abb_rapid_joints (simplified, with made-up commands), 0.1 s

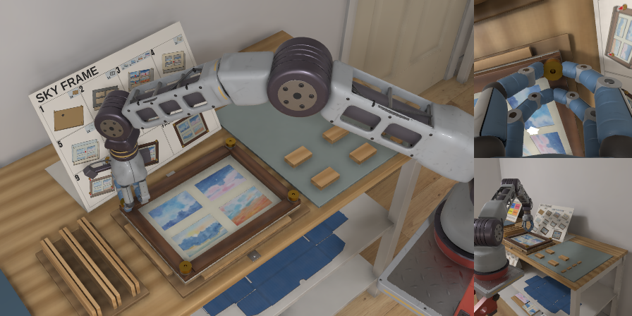R joints -31 61 57 0 62 54, 921 377 858, 0 0 -100, 92 -39 0, 17, tips 19 -16 146, 18 17 146, -18 5 142, -18 -4 142. Torso joints 403. Base. Camera 155 914 1919, 45 -53 -72, -76 -65 0
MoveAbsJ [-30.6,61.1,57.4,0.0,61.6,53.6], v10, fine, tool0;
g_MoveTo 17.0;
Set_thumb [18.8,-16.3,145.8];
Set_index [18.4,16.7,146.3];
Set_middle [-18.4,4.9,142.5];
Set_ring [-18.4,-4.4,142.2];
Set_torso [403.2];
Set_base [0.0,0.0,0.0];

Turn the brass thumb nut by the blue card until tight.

MoveAbsJ [-31.0,60.5,58.4,0.0,61.1,70.5], v40, fine, tool0;
g_MoveTo 2.0;
Set_thumb [18.1,15.6,127.4];
Set_index [18.4,-28.4,116.1];
Set_middle [-18.4,-27.6,119.1];
Set_ring [-18.4,27.6,119.1];
Set_base [0.0,0.2,0.0];
